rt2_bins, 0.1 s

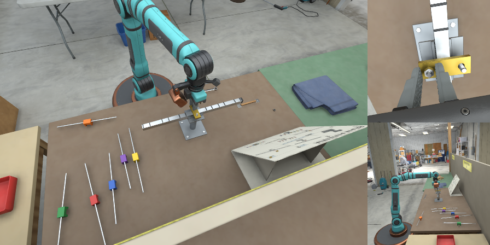R 668 98 167, 0 0 -100, 100 -3 0, 21. Camera 1066 -164 788, -46 25 -85, 44 90 3

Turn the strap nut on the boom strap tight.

0 128 128 128 128 129 169 206
